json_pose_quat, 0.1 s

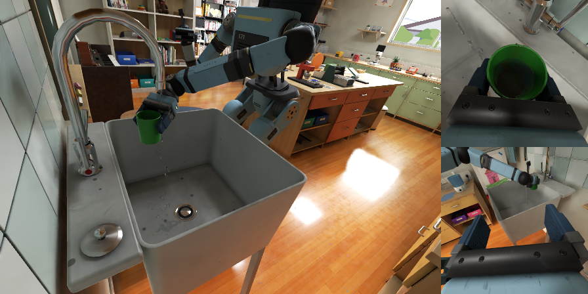R 464 -101 572, 36 93 -7, 93 -36 0, 94. L 790 395 379, 69 54 -49, 61 -79 0, 70. Camera 928 971 682, -50 -68 -54, -85 52 12
{"right": {"position": [0.464, -0.101, 0.572], "rotation": [0.386, -0.604, -0.413, -0.562], "gripper": 0.094}, "left": {"position": [0.790, 0.395, 0.379], "rotation": [0.164, -0.816, -0.280, -0.479], "gripper": 0.070}}

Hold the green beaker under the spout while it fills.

{"left": {"position": [0.828, 0.374, 0.383], "rotation": [0.133, -0.832, -0.227, -0.488], "gripper": 0.064}}
